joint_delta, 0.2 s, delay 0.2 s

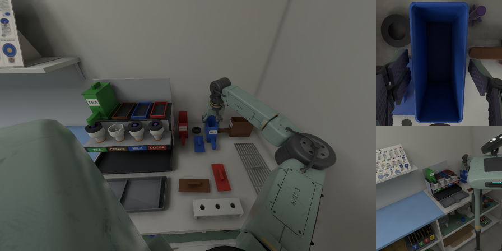R joints 9 98 -81 83 -90 88 -150, 749 351 104, 17 17 -97, 70 -71 0, 76. Torso joints 603. Base. Head 42 38. Camera 220 58 546, 59 53 -62, 67 -74 0

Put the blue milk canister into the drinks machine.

R500500500500500500500472
